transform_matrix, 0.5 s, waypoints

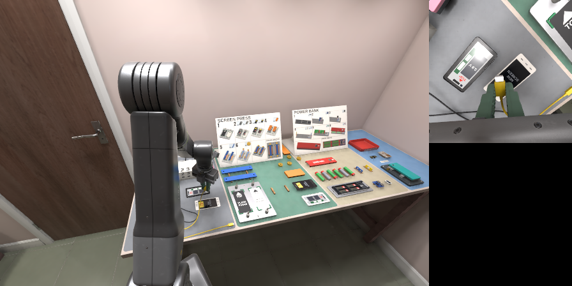R 372 -286 890, -1 0 -100, -87 -49 1, 15. Base. Camera -94 -48 1516, 70 -43 -58, -52 -85 0
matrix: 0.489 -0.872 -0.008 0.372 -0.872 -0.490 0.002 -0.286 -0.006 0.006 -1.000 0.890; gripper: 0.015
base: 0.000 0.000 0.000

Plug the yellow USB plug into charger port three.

matrix: 0.905 -0.426 -0.004 0.473 -0.426 -0.905 0.005 -0.253 -0.006 -0.003 -1.000 0.888; gripper: 0.000
